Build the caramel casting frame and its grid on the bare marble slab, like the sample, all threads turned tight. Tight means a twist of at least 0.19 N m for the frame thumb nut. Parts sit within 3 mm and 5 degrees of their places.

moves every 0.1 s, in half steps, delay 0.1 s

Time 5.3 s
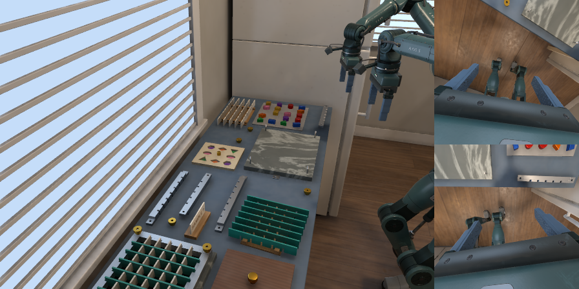C530 R629640606499600500508500600110e693562640 L623624510500600500508500600110e648566440

hold
R500504500 L500504500
R500516500e500516500 L500516500e500516500
R500534500e500534500 L500534500e500534500
R500548500e500544500 L500548500e500546500
R500554500e497546500 L500554500e497548500
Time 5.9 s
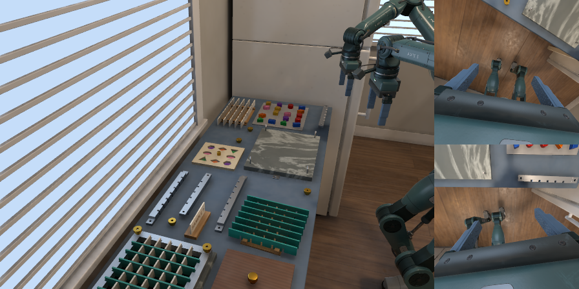C530 R629645606499600500508500600110e692565640 L623629510500600500508500600110e648570440

R500548500e498544501 L500548500e499546498
R500542500e500542500 L500542500e500542500
R500540500e500542500 L500542500e500542500
R500540500e500542500 L500542500e500542500
R500538500e500542500 L500538500e500540500
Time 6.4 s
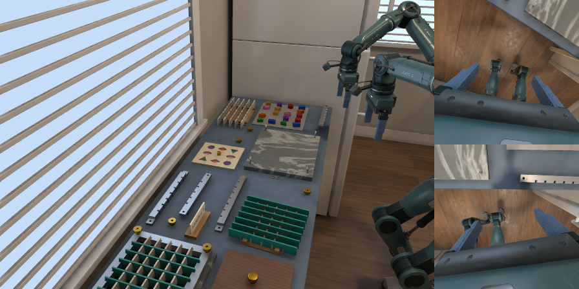C530 R629658606499600500508500600110e692577640 L623642510500600500508500600110e648582440

R500530500e503538500 L500530500e503536500
R500516500e504524499 L500514500e503522500
hold
hold
hold
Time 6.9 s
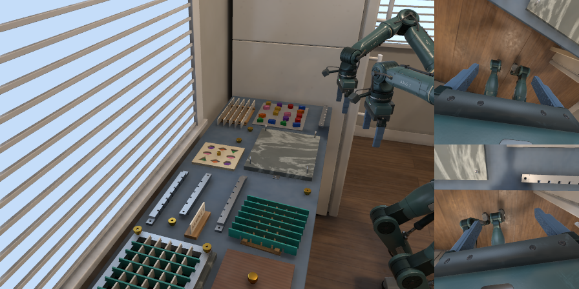C530 R629663606499600500508500600110e693585640 L623647510500600500508500600110e648589440

hold
hold
B504501499
B512503495
B522505491
B533508487
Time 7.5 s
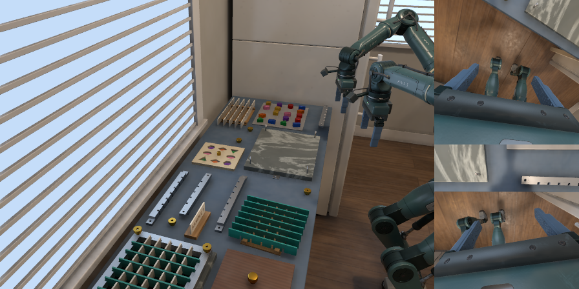C530 R627663606499600500509500600110e691585640 L620647511500600500509500600110e646589440

B542510484
B550512481
B556513479
B561514477
B564514476
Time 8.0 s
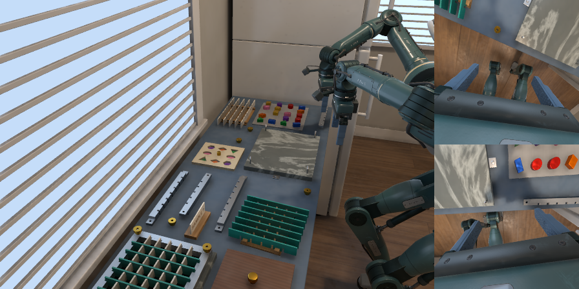C530 R607663609499600500516500599110e675585639 L594647514500600500516500599110e617589442

B566514475
R500500500 B566515474
B565515474
B563514476
B558513478
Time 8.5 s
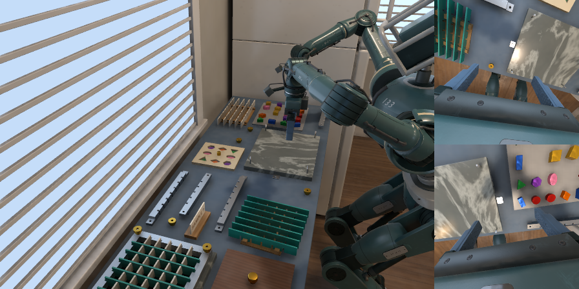C530 R580663616499600500525500597110e650585639 L557647523500600499525500597110e574589449

B552512480
B544510483
B536508486
B526506490
B517504494
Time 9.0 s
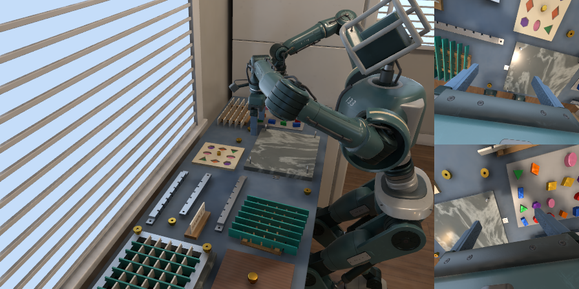C530 R561663622499600500532500595110e631585641 L532647531501600499532500595110e542589456

hold
hold
hold
hold
hold
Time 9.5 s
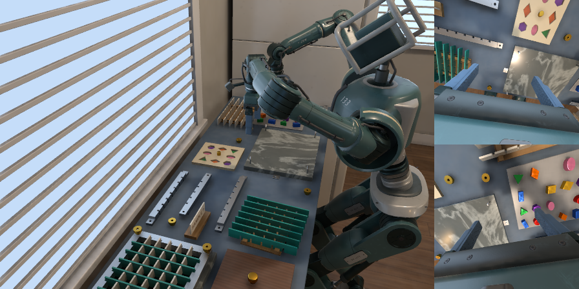C530 R559663623499600500532500595110e628585641 L530647532500600499532500595110e537589458

hold
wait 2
R501498504500502500500
R505496511501506502500
R508492519503510500500
R510488525503512500500
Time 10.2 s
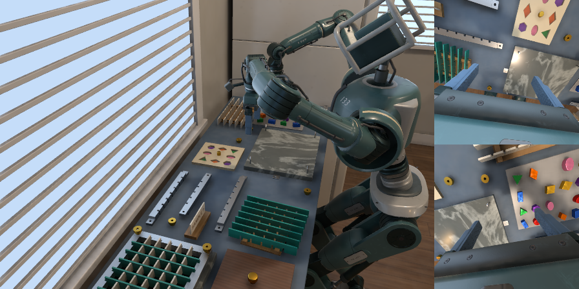C530 R559662624499600500534500594110e629585642 L530647532500600499532500595110e537589458

R513486532504516502500
R518484539505520504500e532494500
R523482543505522504500e536494499
R527480545505526504500e542498500
R530480550505530504500e546504502
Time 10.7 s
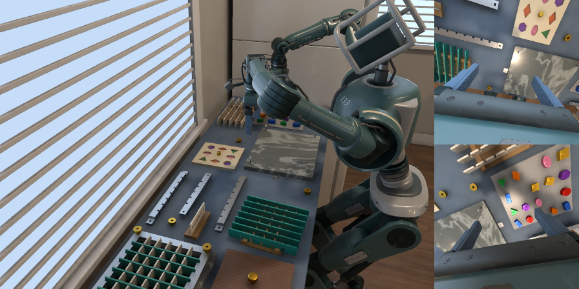C530 R563658633497600504549498587110e637584642 L530647532500600500532500595110e537589458

R534480552502532503500e548506503
R539482551501534504500e551510503
R543484550501536504500e554514504
R546488548501538504500
R547492545499538506500
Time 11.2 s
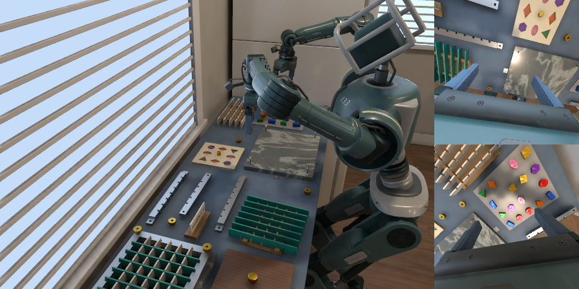C530 R573653647494600507573499568110e651587643 L530647532500600500532500595110e537589458

R546498541496538505500
R545502536493538505500e550534504
R544508530493538505500e546542507
R539512524492536503500e540546508
R534518517491536501500e533548509
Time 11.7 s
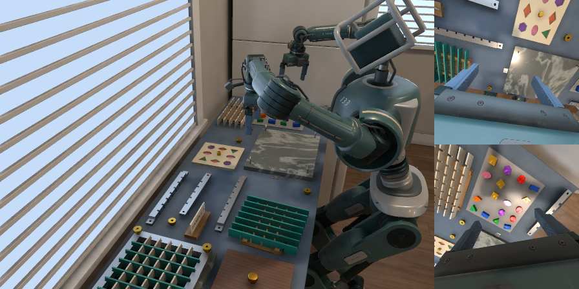C530 R586653657491599505592506538110e665595644 L530647532500600499532500595110e537589458

R529522514490534503500e527548508
R522524507488532501500e524554510
R514524502488528501500e514556512
R506526498488526501500e508554511
R500524493489524498500e499552513
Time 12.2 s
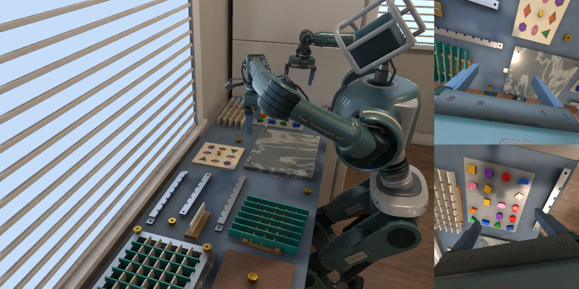C530 R593659660489599498599511508110e672609646 L530647532500600500532500595110e537589458

R495522489490522497500e490550514
R489520488492518496500e483544514
R486516488493516497500e482538513
R482514485495516496500e478534513
R480508485497514495500e473528514
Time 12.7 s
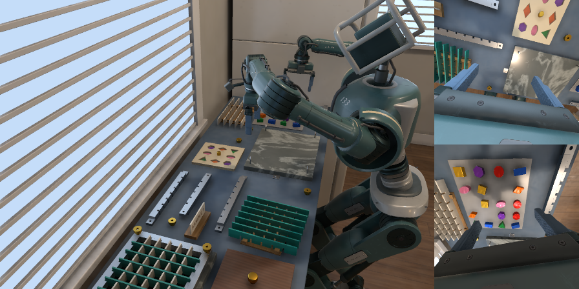C530 R591664658490599491599509487110e670621650 L530647532500600499532500595110e537589458

R478506486498512494500e470520514
R479502488501510494500e472516512
R478498489504510495500
R480496489504508495500
R481494491504508495500
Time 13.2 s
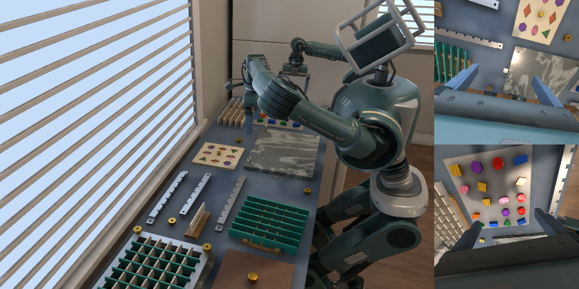C530 R585666654494599491597504476110e662627653 L530647532500600499532500595110e537589458

R483492493505508497500e473502507
R484490494507506495500e476494505 Le500496500
R485490496508506497500e478494503
R486488498508506497500e481492504 Le502502499
R490490497505506497500
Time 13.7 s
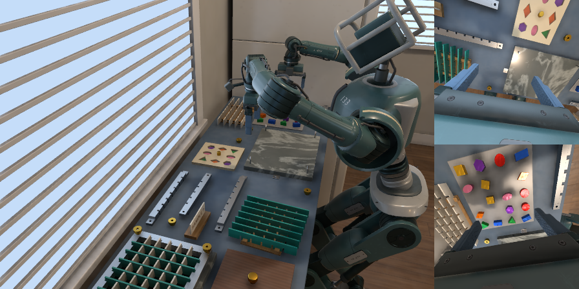C530 R581664653497600496595502469110e655627654 L530647532500600499532500595110e537589458

R492490499504504499500
R494494499504502499500
R496496498503502498500
R497498500502502499500
R498498501
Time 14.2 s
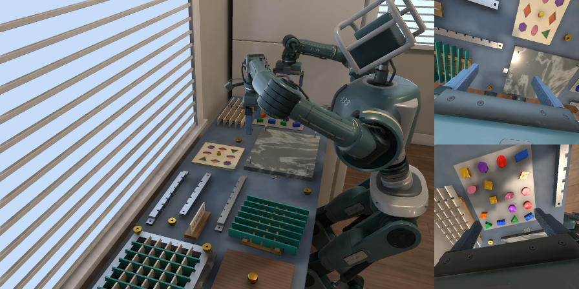C530 R579662652499600500594501466110e652626655 L530647532500600499532500595110e537589458

hold
hold
R502504499 L487506495500508500460
R503506498 L469514488500518500460
R503504498 L443528474500534500460
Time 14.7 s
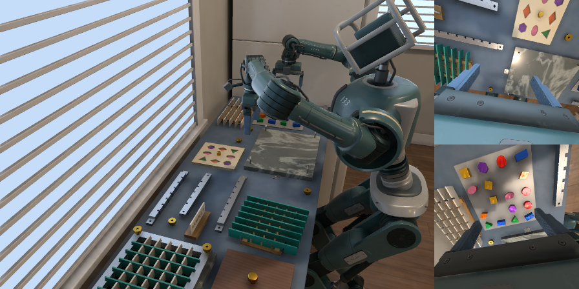C530 R579662652499600501594501466110e652626655 L528648531500600499536500593100e537589457

R502502499 L420540466500550500460
L405546459500558500460
L400548456500562500460
L397548455500564500467e486542490
L396548456501564502500e488538496
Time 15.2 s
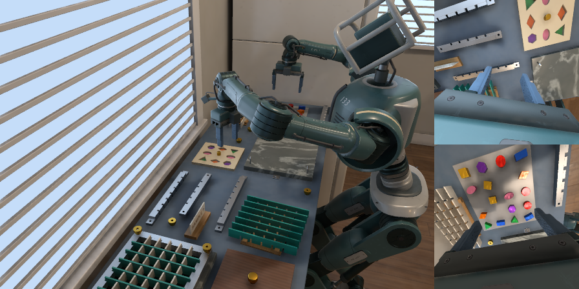C530 R579662652499600501594501466110e652626655 L505659521501600500576499566055e532601452

L397548458500564503500e486538505
L398550457500564503500e485540513
L398548457501566502500e483538524
L397548458501566502500
L398548460500562503500
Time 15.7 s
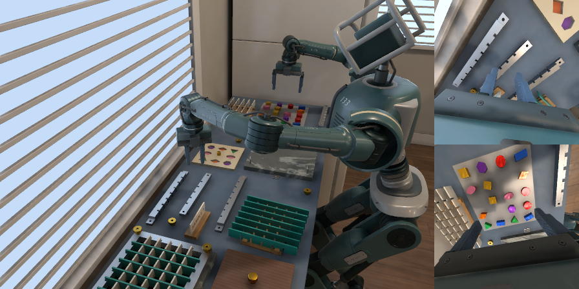C530 R579662652499600501594501466110e652627655 L477672510501600500599499512036e529612454

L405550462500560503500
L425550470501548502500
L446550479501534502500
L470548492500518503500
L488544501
